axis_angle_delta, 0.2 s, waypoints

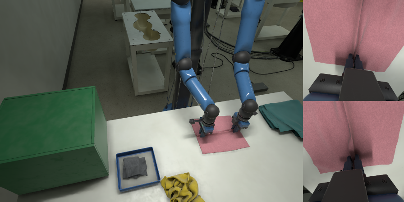R 493 -127 836, 0 0 -100, 100 -6 0, 11. L 505 92 836, 1 0 -100, -100 6 -1, 9. Base. Camera 966 -563 1731, -67 15 -73, 22 98 1

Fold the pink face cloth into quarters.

right position: 0.0 -0.1 0.9; rotation: -0.62 -0.17 -0.76 0.3; gripper: 0.5
left position: -0.1 0.1 0.8; rotation: 0.24 0.97 0.04 0.3; gripper: 0.8
base: 0.0 0.0 0.0
